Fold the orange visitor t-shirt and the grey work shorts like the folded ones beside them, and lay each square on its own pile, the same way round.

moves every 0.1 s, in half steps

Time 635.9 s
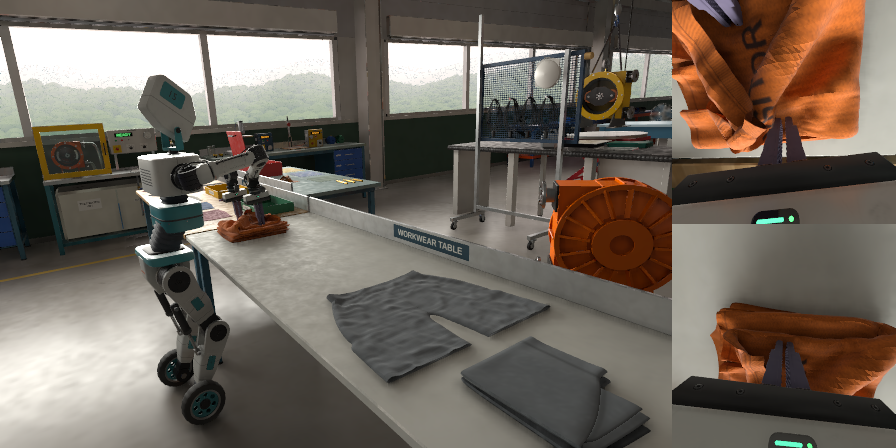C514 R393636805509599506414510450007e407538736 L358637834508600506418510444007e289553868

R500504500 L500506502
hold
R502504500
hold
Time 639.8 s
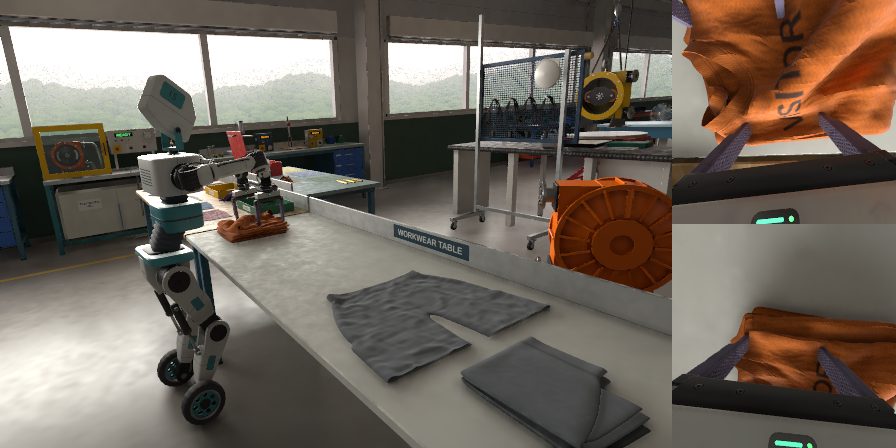C514 R405637812503600502414504449126e406545740 L369637842505600504418507443126e296554865

R511502507500500500497
hold
R501502502500500498496
R502502500500500498509
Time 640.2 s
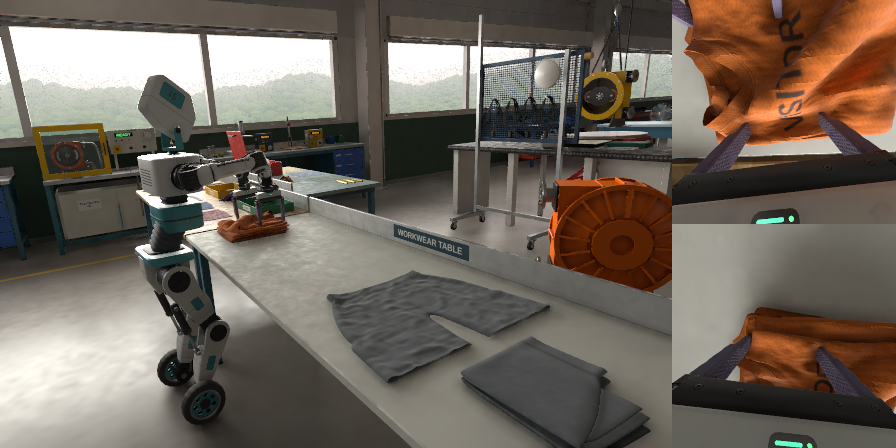C514 R405637813503600501414504449123e406546740 L369637842505600504418506443126e297554865

R502502500
hold
R501502502
hold
hold
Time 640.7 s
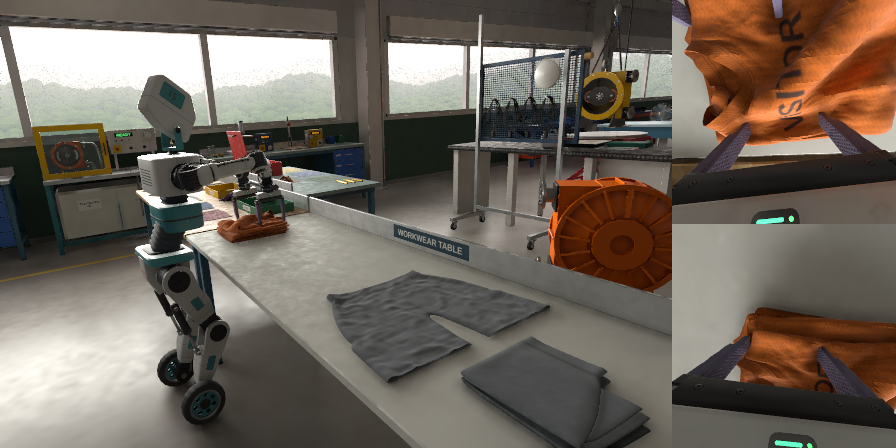C514 R405637813503600502414504449125e406546740 L369637842505600504418506443126e297554865

hold
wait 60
R502494500 L503496503
R502484500 L503486505
R500468500 L503470505
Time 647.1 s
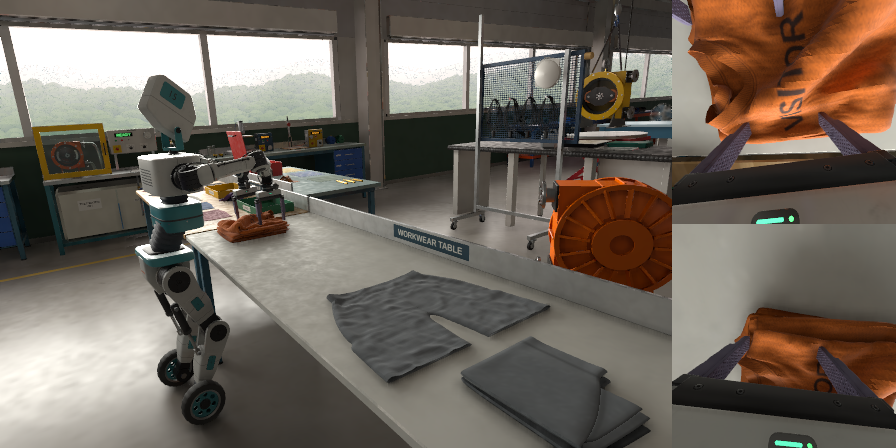C514 R406635813503600501414504449125e406545740 L369635843506600504418507443126e296554865

R500452500500500500487 L501454502500502498490e498472500
R500444498 L502444500500502500490
R501444496500498502469 L503442503500502502469
R499442494 L511442505497502503500
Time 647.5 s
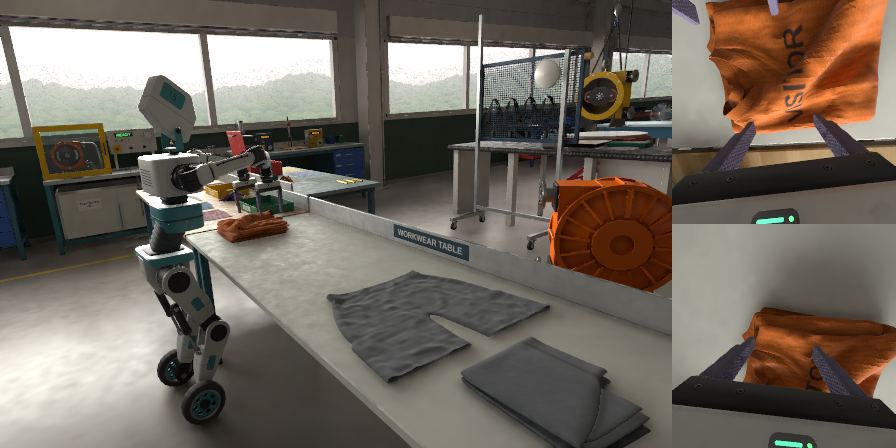C514 R406622812503600502414503449097e406539738 L370622843505600504417506444097e296548865

R500444492500498502470e500468490 L515444508497504503469
R499444487e501466488 L518444510499504504500
R499446485498498501484e499470485 L522446511499504504485
R497450485497498503500 L526450512497502503500
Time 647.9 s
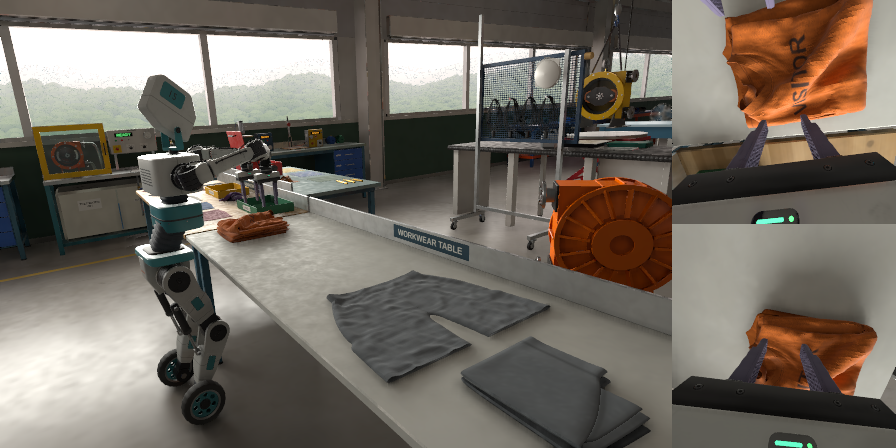C514 R405610809502600501415502447061e407532735 L375610846503600502416503446061e299543863

R497456485497500503495 L525456514497502503495
R499468487500500502500 L520466513500502502500
R500480492 L513480507
R499490496 L505490503
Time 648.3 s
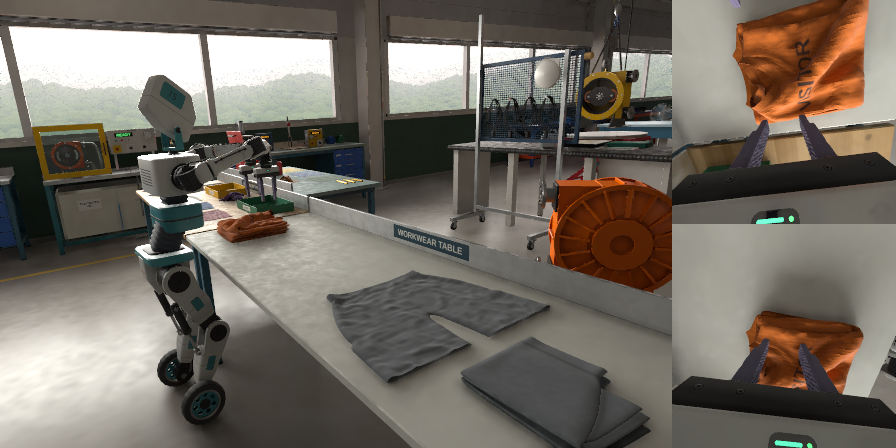C514 R405604807500600501415501447056e407529732 L378604848501600501415501447056e304540861

L501498502500500500500
hold
hold
R503508505 L501506502
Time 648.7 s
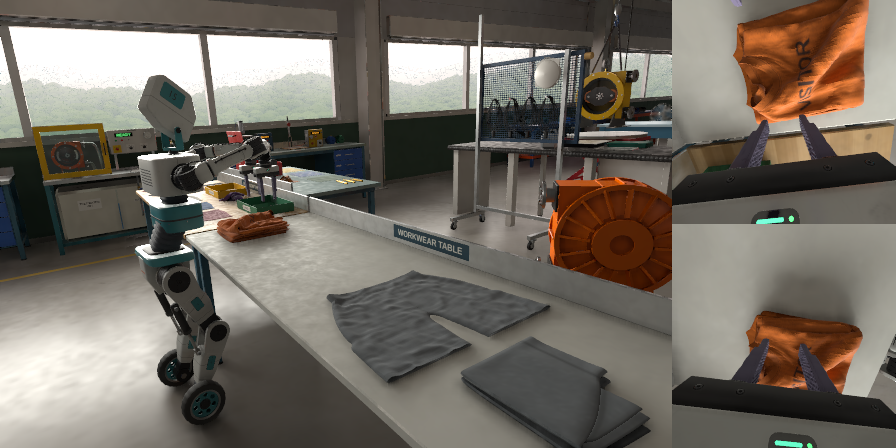C514 R405604807500600501415501447056e407528732 L378604848501600501415501447056e304540861

R504516511 L503516507500496500500
R508530518 L506530512500492500500
R511540523 L508540516500490502500
R513548526 L510548517500488502500
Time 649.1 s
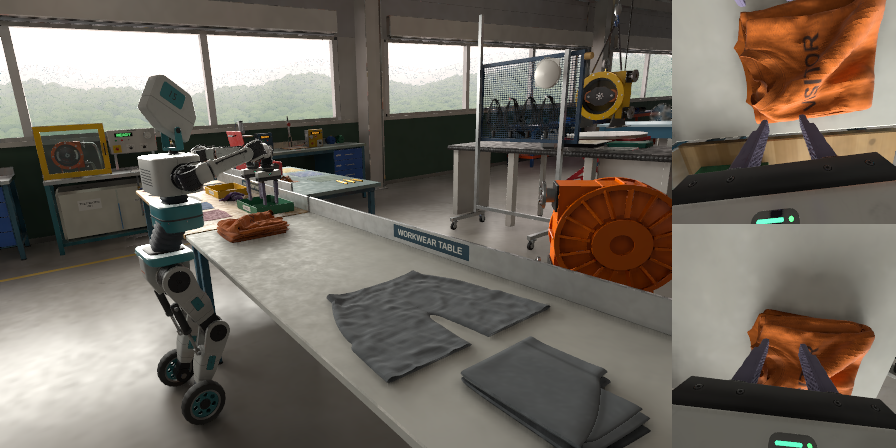C514 R407611811500600500415500447056e406533736 L380611851500600501418500442056e305543861

R511550525500500500500 L509550514500486500497
R508552520 L506552512500486500500e502520500
R505554514 L506552510500486500500e504518499
R504556509 L505554505500490500500e504522499
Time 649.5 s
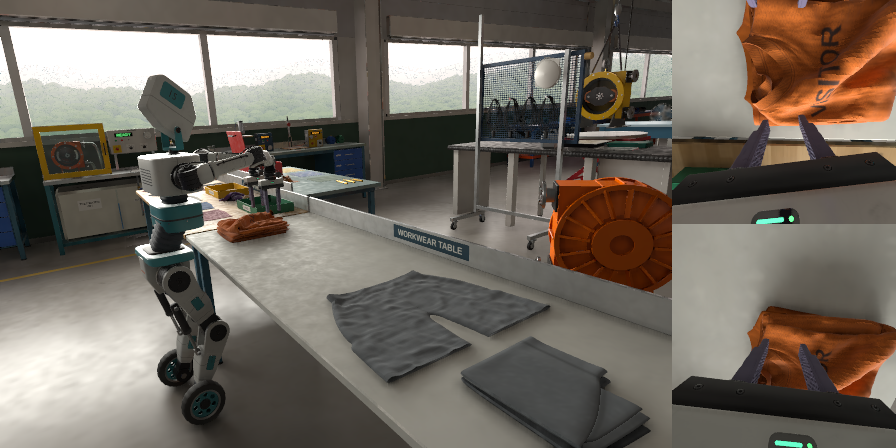C514 R408622815500600500415500447056e405540741 L381622853500600500425500434053e307548860

R503556505500502500500 L501554502500494500500e504522499
R500554502 L501552502
R500548500 L502546500
R502534500 L500534500
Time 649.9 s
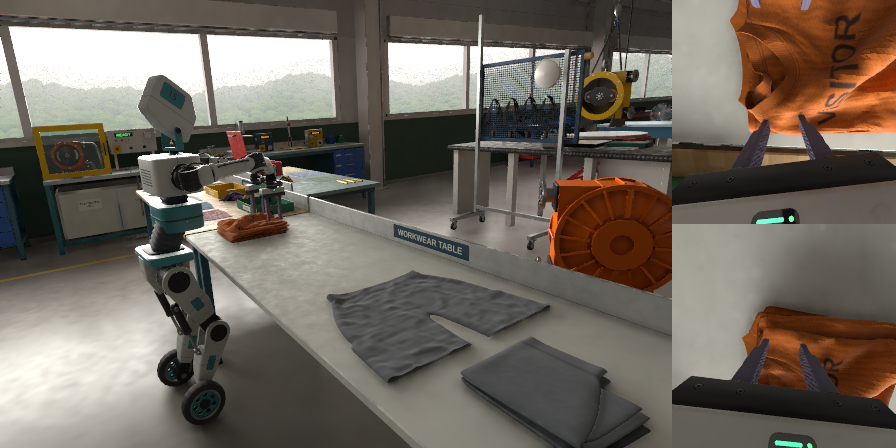C514 R408634815500600499415500448056e404547743 L382633853500600500426500433053e308553860

R500522500 L500520500
R500510502 L500508500
R500502500500500500497
R500500500
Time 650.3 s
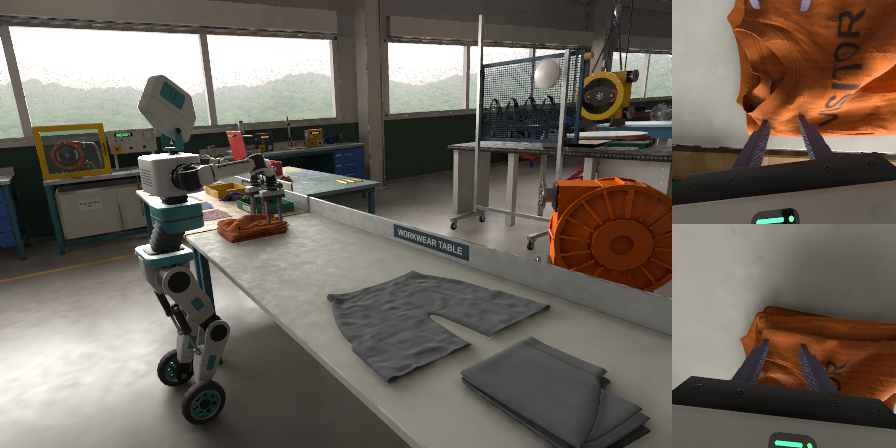C514 R408636815500600500415500448056e404548743 L382635853500600500426500433053e308554860

hold
hold
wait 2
R500502500 L500504500
R500504500 L500508500
